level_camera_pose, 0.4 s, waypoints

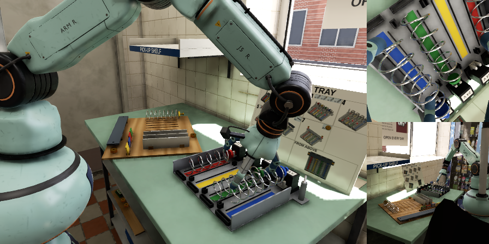R 161 335 538, -20 91 37, 54 -21 82, 127, tips 0 -66 147, 69 40 146, -58 38 146. Base. Camera 451, 0 35 94, 100 0 0
R540584384480591537554479582127t500500500i500500500m500500500 B500500500

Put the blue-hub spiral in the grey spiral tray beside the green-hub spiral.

R541587384478589540554477581113t500509501m507492502
